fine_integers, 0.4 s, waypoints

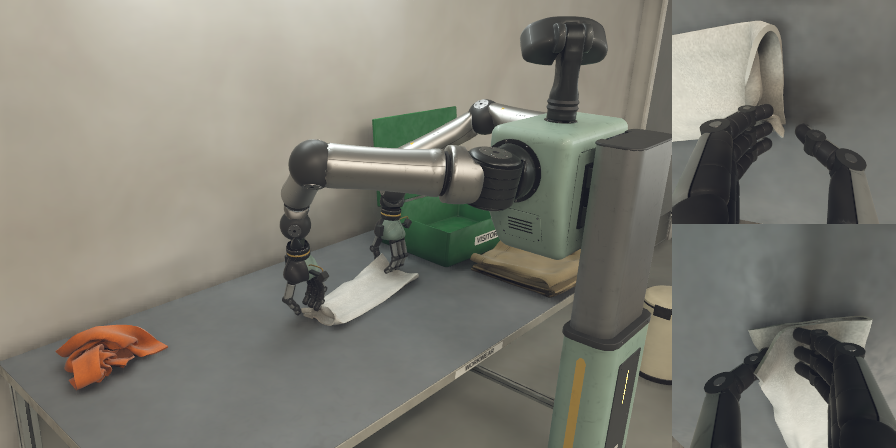R 575 -64 31, 0 7 -100, -100 -7 0, 22, tips 0 -20 145, 23 19 147, 0 19 147, -23 19 147. L 543 301 33, 1 -14 -99, 7 99 -14, 25, tips 0 22 145, 23 -21 146, 0 -21 147, -23 -21 147. Base. Camera -591 1358 814, 66 -68 -34, -71 -70 2
57471,-6365,3146,-22558,21133,745,2183,0,-2039,14525,2303,1904,14664,0,1914,14656,-2303,1917,14660,54277,30057,3346,1038,31188,-2158,2545,0,2223,14487,2303,-2084,14628,0,-2092,14657,-2303,-2075,14678,0,0,0

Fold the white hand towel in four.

58527,-6400,3194,-22558,21129,748,2782,0,-2310,14527,2303,2147,14666,0,2159,14659,-2303,2153,14662,54327,31163,3320,1046,31188,-2155,3286,0,2487,14490,2303,-2323,14638,0,-2337,14662,-2303,-2371,14681,-3,8,2
